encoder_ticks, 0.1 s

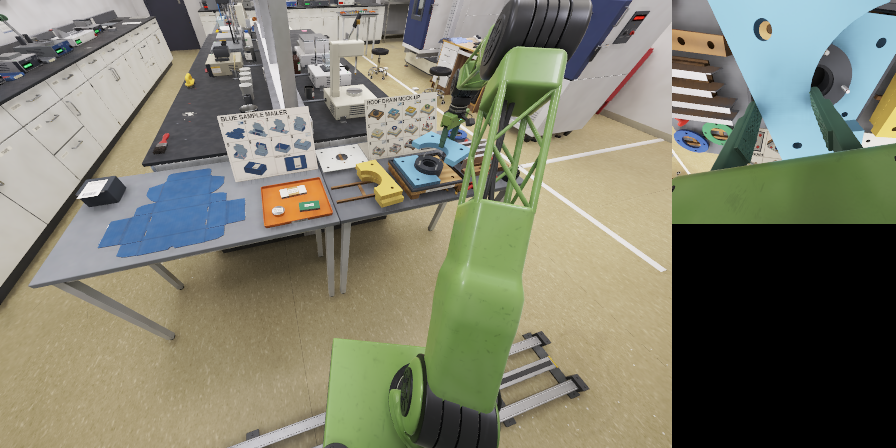R joints 12 46 73 -4 59 129, 999 -208 187, 2 -7 -100, -66 75 -7, 62. Torso joints 586. Base. Head 5 49. Camera 18 202 704, 66 6 -75, 9 -100 0
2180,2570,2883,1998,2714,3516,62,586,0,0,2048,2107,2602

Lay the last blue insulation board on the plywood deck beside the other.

2207,2605,2824,1990,2733,3686,51,586,0,0,2048,2107,2602
